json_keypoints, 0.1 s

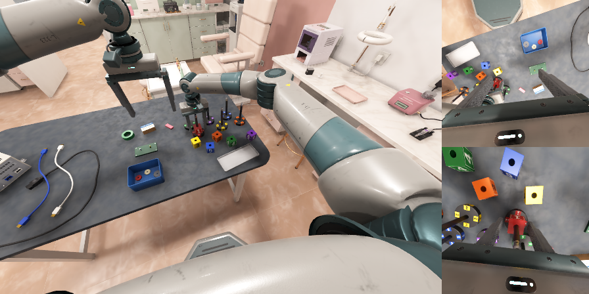R 723 -29 40, 0 0 -100, -11 99 0, 70. L 592 115 292, 0 0 -100, 0 100 0, 128. Camera 130 -17 619, 60 -14 -79, -23 -97 0
{"right": {"points": [723.6, -28.8, 160.4, 728.3, -73.6, 40.4, 718.4, 15.9, 40.4]}, "left": {"points": [591.9, 115.5, 412.2, 591.6, 189.5, 292.2, 591.7, 41.5, 292.2]}}

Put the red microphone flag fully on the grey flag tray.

{"right": {"points": [723.9, -28.2, 160.3, 726.4, -53.1, 40.4, 720.9, -3.4, 40.3]}, "left": {"points": [592.0, 115.5, 412.1, 591.8, 189.6, 292.1, 591.9, 41.6, 292.0]}}
